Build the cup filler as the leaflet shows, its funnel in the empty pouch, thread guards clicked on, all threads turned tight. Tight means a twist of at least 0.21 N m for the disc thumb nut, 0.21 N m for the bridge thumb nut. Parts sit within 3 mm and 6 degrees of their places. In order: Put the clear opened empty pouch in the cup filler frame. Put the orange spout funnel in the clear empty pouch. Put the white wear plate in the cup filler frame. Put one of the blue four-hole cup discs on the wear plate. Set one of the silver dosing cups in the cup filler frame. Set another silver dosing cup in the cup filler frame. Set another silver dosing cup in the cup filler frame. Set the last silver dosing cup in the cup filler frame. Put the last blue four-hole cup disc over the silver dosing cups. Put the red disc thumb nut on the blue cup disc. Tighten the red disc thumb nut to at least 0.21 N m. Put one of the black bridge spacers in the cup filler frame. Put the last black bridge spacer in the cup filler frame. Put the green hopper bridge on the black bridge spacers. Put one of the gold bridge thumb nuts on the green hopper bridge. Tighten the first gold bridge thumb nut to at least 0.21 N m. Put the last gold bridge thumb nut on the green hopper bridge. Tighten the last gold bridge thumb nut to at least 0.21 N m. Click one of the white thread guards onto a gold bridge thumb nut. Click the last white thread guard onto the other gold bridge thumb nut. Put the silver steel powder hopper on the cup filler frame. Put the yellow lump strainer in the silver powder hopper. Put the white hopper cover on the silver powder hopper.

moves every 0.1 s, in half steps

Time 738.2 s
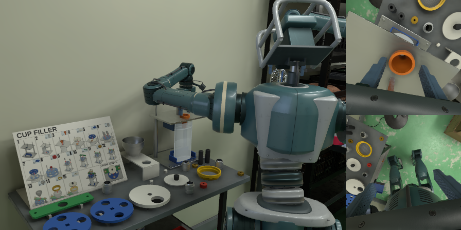C516 R613552587500600500598501481110e681514558 L516613652500600501443501418067e483575588

L490470437500494500540
L481480410500488500538
L478490391500482500500
L475506383499478498500
L472518381499474498500
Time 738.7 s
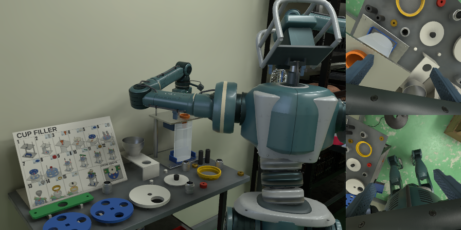C516 R613552587499600500598501481110e681514558 L510611626500600502456502410110e471575568

L470534386497470499500
L469548391497466499500e473496380
L466562400497464499500e485498380
L466570407499462498500e497496380
L465578414499462498500
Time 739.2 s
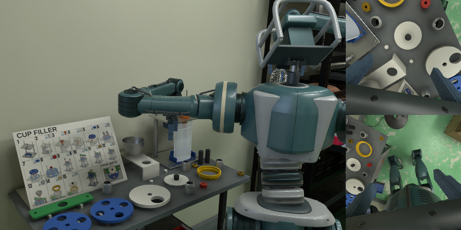C516 R613552587500600500598501481110e681514558 L501626598500600501488501401110e465574534

L464584419499462498500
L462586425500464500500
L461588426500464500500e523488418
L459586422500466500500
L457580423500470500500
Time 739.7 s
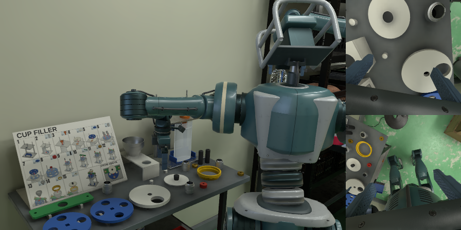C516 R613552587499600500598501481110e681515558 L490650577499600501522501402110e471569510

L459566427500476500500e527488446
L463554431500482500500e526494453
L471538445500488500500e522496465
L481522462498494501500e513494479
L490508483
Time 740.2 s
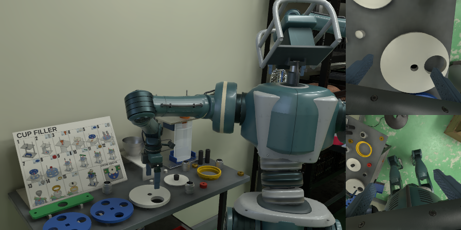C516 R613552587500600501598501481110e681514558 L482662562499600500534501406110e477567498

L497502495
hold
hold
L500514500
L498528501
L499536503
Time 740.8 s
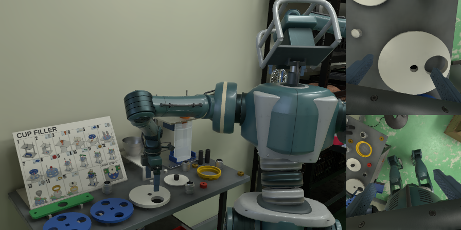C516 R613552587500600501598501481110e681514558 L482665562499600500534501406110e476567500

L500536500e490518515
L500530500e493518508
L500522500
L501512502
hold
